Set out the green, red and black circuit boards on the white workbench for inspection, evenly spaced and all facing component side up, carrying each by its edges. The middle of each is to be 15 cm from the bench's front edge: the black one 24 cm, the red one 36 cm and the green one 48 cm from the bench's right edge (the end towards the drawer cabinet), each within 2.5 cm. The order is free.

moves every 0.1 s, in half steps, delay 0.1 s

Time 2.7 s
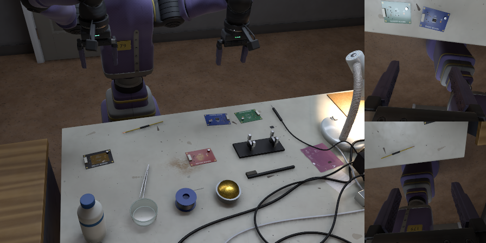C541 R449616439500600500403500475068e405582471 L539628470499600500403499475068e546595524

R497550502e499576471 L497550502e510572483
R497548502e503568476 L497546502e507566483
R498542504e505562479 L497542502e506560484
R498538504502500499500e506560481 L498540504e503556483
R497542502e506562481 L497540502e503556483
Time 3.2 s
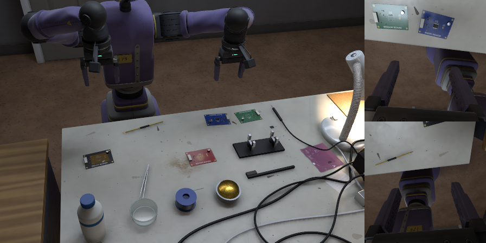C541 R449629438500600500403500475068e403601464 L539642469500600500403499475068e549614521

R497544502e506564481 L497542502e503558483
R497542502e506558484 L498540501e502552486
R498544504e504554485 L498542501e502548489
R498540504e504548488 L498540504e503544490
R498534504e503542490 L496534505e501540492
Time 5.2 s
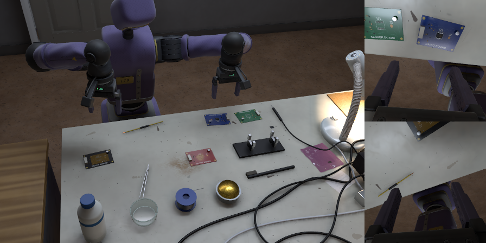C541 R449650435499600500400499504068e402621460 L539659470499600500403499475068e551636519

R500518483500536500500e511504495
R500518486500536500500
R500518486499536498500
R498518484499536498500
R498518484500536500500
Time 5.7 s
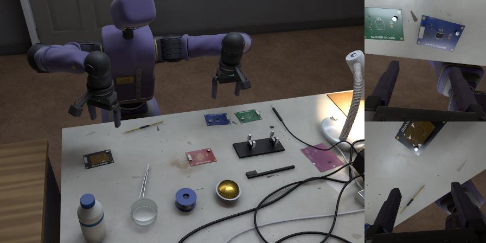C541 R450656429500600500409500541068e404621460 L539659470499600500403499475068e551636519

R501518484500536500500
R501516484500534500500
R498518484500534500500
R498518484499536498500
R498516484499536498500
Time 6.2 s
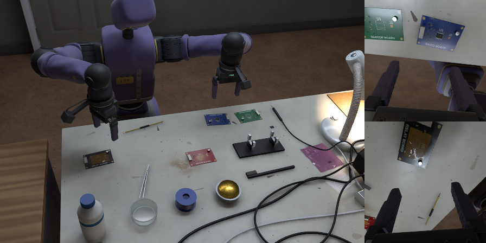C541 R450661424500600501426499567068e406624458 L539659470499600500403499475068e551636519

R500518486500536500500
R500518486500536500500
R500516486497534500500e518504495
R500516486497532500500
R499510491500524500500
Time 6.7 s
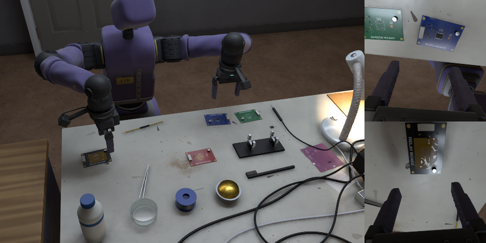C541 R451666419500600500456500590068e408625457 L539659470499600500403499475068e551636519

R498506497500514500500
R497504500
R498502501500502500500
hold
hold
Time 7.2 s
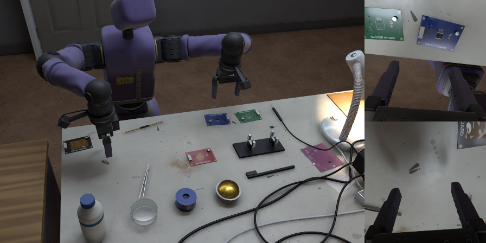C541 R451668417500600500465500594068e410626456 L539659470499600500403499475068e551636519

R497498502
hold
R493498507
R485500513
R470500526499498498500
R450498540
R440498550
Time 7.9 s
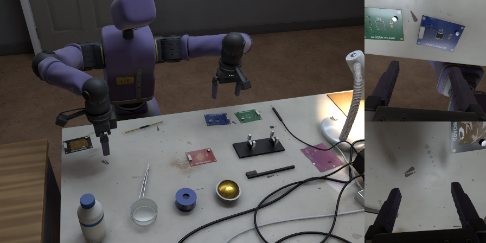C541 R448668420500600500464500593068e405626457 L539659470499600500403499475068e551636519

R438500551501498502500
R448500544
R463498531
R478498518e485496510
Re498496504
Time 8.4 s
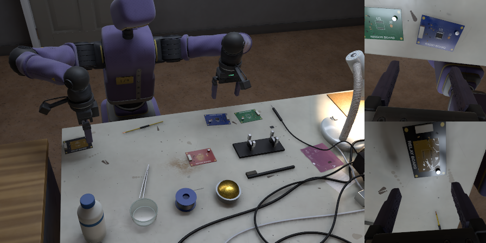C541 R434668431500600499463501593068e388627463 L539659470499600500403499475068e551636519

R498500504
hold
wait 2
R497498502
hold
R497498502
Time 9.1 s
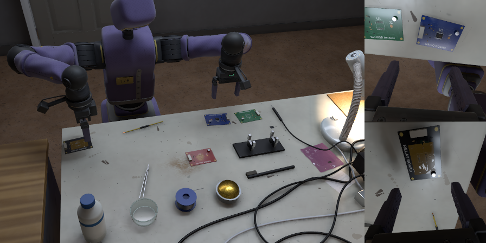C541 R433668432500600500463500593068e387626464 L539659470500600500403500475068e551636519

R498498504
hold
hold
R488506496
R475518493
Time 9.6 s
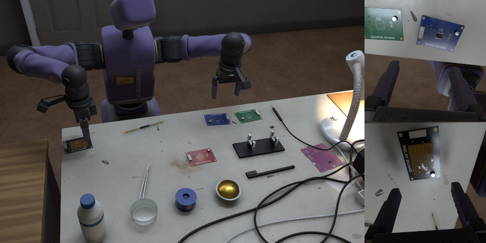C541 R433667432500600500463500593068e387626465 L539659470499600500403499475068e551636519

R469536490
R468548489
R478542493500498500500
R492526499
R497514502
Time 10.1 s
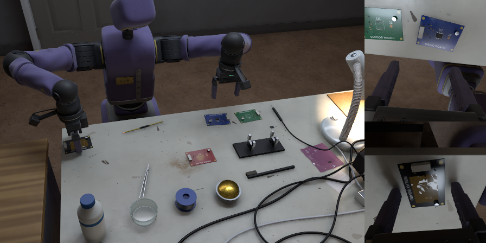C541 R426678429500600500463500593068e382631465 L539659470500600500403500475068e551636519

R500506503
hold
hold
R500504503500500500494
hold
R500504503500500500494
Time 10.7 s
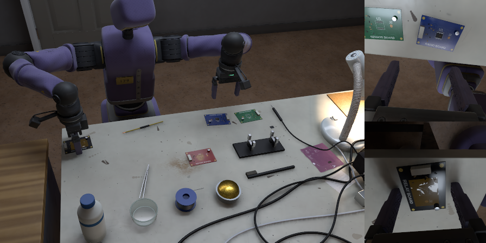C541 R426679429500600500463500593063e382632465 L539659470500600500403500475068e551636519

R500504503500500500494
hold
R498504501500500500494
hold
hold
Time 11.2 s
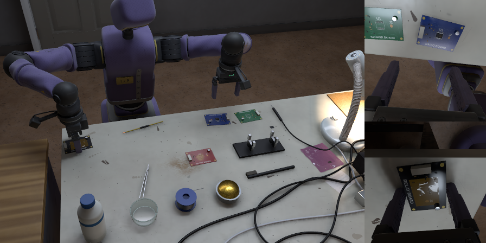C541 R426679429500600500463500593055e382632465 L539659470499600500403499475068e551636519

R500502503
R500492503500500500494
R498480504
R498470504
R500470503
R498482501
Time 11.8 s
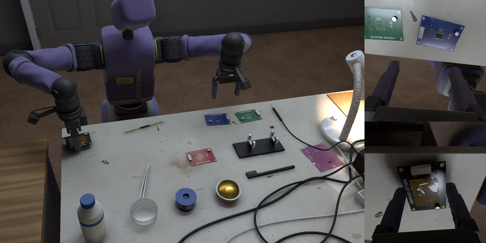C541 R426674430500600500463500593055e382631465 L539658470500600500403500475068e551636519

R498494501
hold
hold
R514494502500502500500
R530490501
R556486500499504498500e548482478
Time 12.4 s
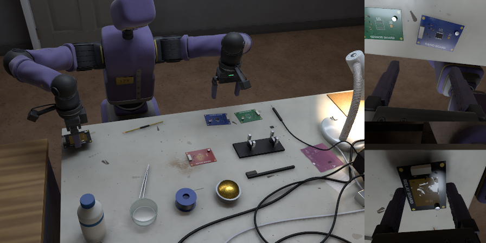C541 R427672429500600500463500593055e383630465 L539658470500600500403500475068e551636519

R579486498499506498500e569476473
R594490498500508500500
R600496496500508500500
R601500497499508498500
R601502497499508498500
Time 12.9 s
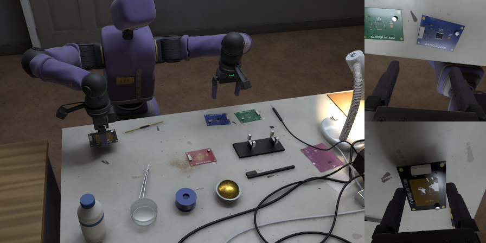C541 R449670428499600500469499595055e402625459 L539659470500600500403500475068e551636519

R600504496499508498500
R594512498499508498500
R568528499
R539538500499502498500
R516532501e526516499
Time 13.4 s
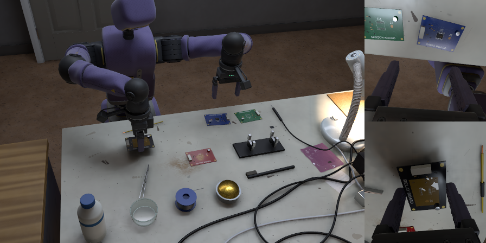C541 R473672427499600500475499597055e426628456 L539659470500600500403500475068e551636519

R502518503
R497508502
R497504502499500498513
hold
hold
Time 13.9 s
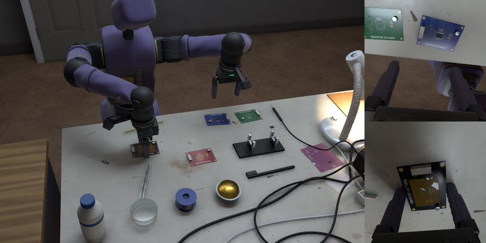C541 R477679427500600500475500597058e428630456 L539659470500600500403500475068e551636519

hold
hold
hold
R497484502 L498500501500494500500
R492466503 L501502502500488500500
R471446508 L506502501499478498500e498492501
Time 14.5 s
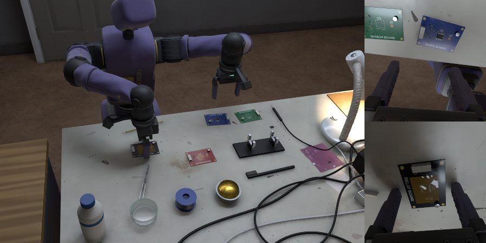C541 R477676427500600500475500597068e428629456 L540659470499600500404499472068e551636519

R446434514 L510502500499470498500
R421442519 L510504500500466500500
R404460524 L510506500500464500500
R395470525 L510506500499464498500
R394474526 L510506500500464500500
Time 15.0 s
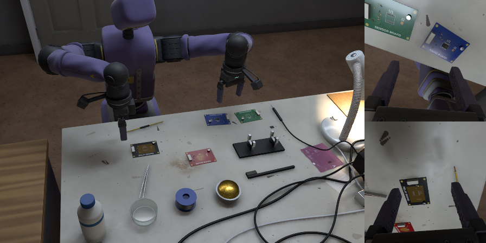C541 R461663430501600499475501597068e411622458 L542660469500600500415500447068e552636520

R397474524e419494528 L512504499500464500500
R405476521 L512504499499464498500
R427482517 L513506501499464498500
R452488512 L513506501500464500500
R476494507 L512506499500464500500
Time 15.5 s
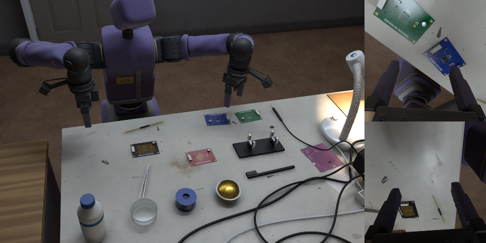C541 R435657436501600499475501597068e389621466 L547662469500600500441500419068e552637521

L510506500500464500500
L511506502499464498500
L513504501499464498500
L512504499500464500500
L510506500500464500500
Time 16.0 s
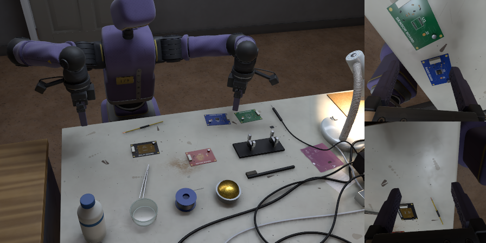C541 R433656436500600500475500597068e387621467 L550664468500600500472500404068e552638521

L510506500500464500500
L512504499500464500500e497494500
L512504499499464498500
L511504502499464498500
L511506502500464500500
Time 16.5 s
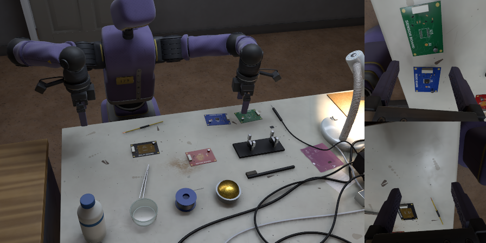C541 R433656436500600500475500597068e387621467 L554666468500600500507500400068e552637521

L510504500500468500500
L506502501500476500500
L503502500500486500500
L501500502499492498500
hold
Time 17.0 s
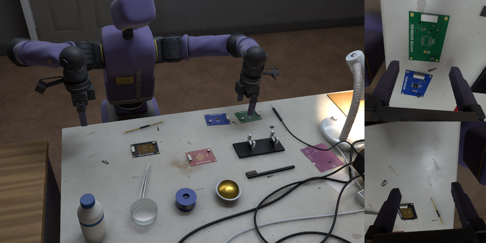C541 R433656436500600500475500597068e387621467 L556668468500600500530500405068e552638521

hold
hold
hold
L497498502
L495496503
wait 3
L506508505
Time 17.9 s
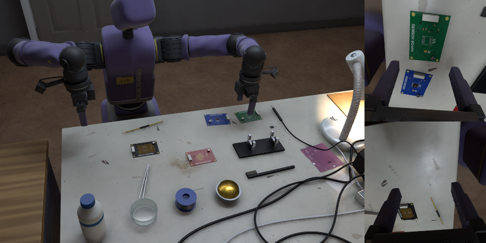C541 R433656436500600500475500597068e387621467 L556667468500600500531500405068e552638521

L516520508
L521536509500498500500
L520546508
L512540506
L502524503
